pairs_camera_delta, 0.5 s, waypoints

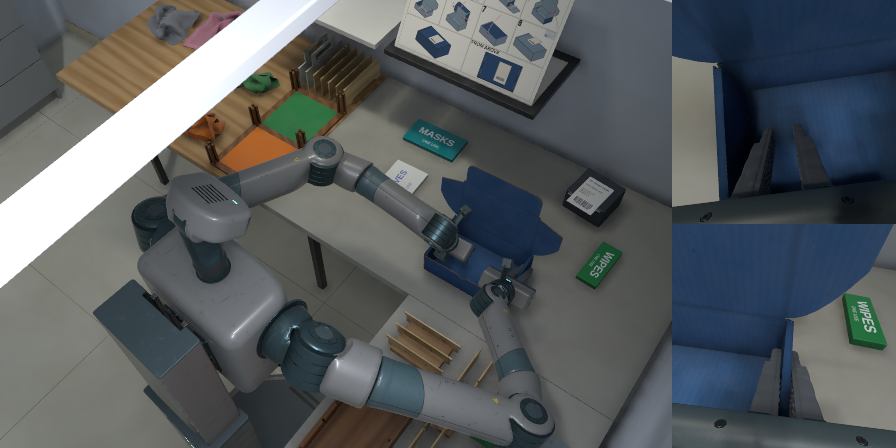R 502 125 1794, 55 -23 80, 79 46 -41, 9. L 333 84 1859, 33 26 91, 79 45 -41, 24. Base. Camera 1598, -8 -58 -81

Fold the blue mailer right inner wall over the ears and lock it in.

R: position x=+0 y=+6 z=+6 rotation rx=-0.3 ry=+2.9 rz=-3.6 grip=-3 | L: position x=+0 y=+4 z=+7 rotation rx=-0.2 ry=-0.3 rz=+0.2 grip=-1 | base forward=+0 left=+0 turn_left=+0.0
